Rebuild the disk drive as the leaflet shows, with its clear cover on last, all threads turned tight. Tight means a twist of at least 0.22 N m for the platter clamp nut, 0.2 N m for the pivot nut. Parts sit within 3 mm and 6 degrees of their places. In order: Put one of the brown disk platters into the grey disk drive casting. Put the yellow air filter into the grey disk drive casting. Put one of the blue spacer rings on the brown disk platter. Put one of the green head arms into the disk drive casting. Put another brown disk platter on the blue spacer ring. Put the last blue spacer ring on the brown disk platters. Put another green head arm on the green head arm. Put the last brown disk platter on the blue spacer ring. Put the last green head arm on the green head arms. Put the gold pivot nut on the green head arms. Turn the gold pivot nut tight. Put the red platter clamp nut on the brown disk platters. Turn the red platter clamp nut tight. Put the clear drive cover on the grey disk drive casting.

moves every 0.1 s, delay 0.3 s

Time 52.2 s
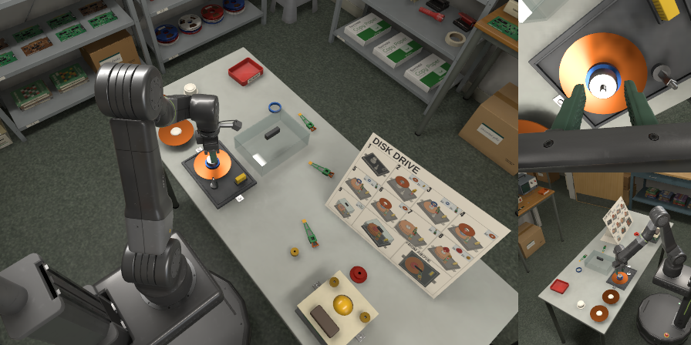C558 R468753426500600500513500401042e445625367

R558485491500514500500
R559490492500514499500
R560496493500514499500
R560501494500514499500
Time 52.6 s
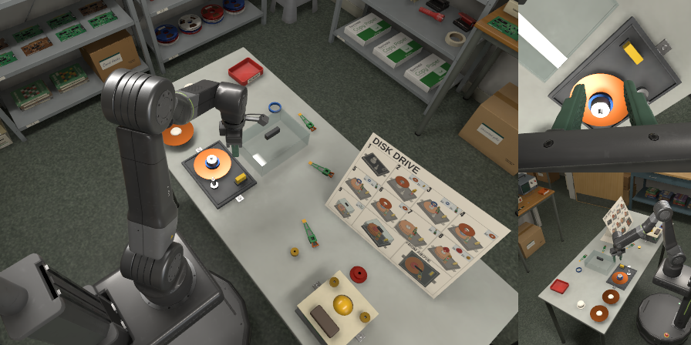C558 R492742422499600500496500400042e454624363

R560507496500513499500
R558512498499513500500
R556518500500514500500
R554524501500514499500
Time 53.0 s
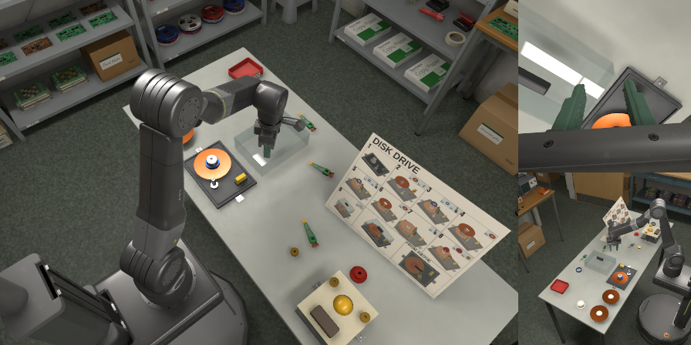C558 R518741419500600500475500403042e467629367

R551531502500513499500
R547536504500513499500
R541538505500511499500
R535537504500507499500
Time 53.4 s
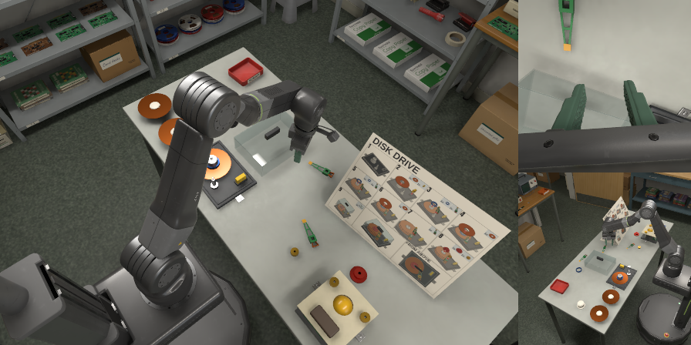C558 R543750420499600500455499411042e485641375

R526530503501504499500
R516520501
R507508500
R502501500
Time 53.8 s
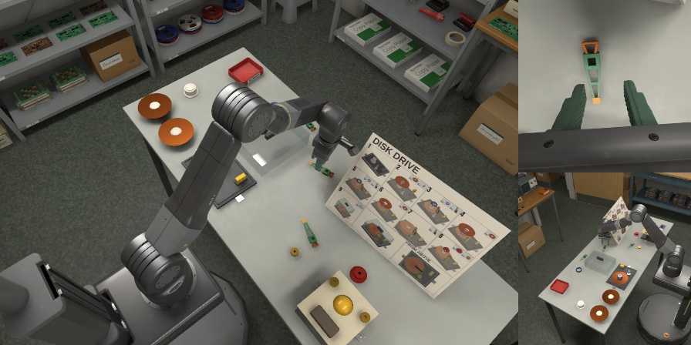C558 R561766422499600499443499418042e498655382

hold
hold
hold
hold
